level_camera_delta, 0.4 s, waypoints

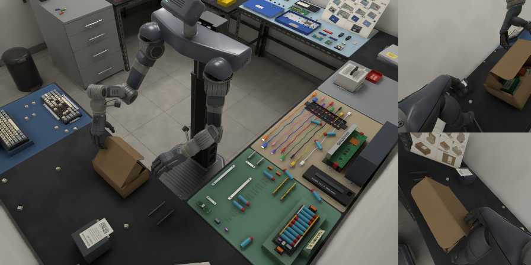R -399 1134 949, 21 97 10, -26 16 -95, 80, tips 15 0 125, 21 96 126, 4 94 125, -12 94 122, -27 95 107. L -130 1103 752, -39 91 -16, 83 42 37, 45, tips 15 -18 124, 21 -77 125, 4 -78 125, -12 -79 121, -27 -80 109. Base. Camera 2075, 2 75 66, 100 -3 0

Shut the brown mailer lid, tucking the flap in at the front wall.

R520503488506531508501t500500500i501499500m500501500r500501500l500502500 L500500501500500500502t500502500i500499500m500501500r500500500l500500500 B500500500
